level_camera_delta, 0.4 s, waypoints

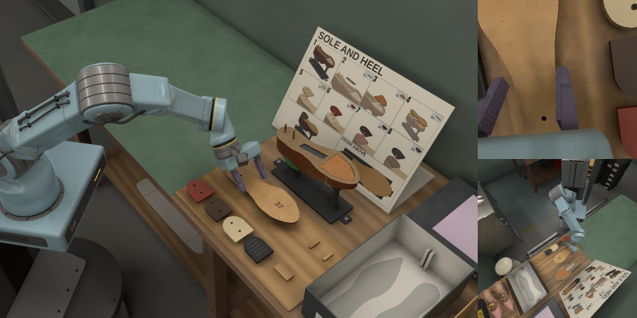R 15 1038 885, 39 78 -48, -77 0 -63, 57. Base. Camera 1073, 0 73 68, 100 0 0

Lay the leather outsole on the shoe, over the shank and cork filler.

R500504500499500499500 B500500500
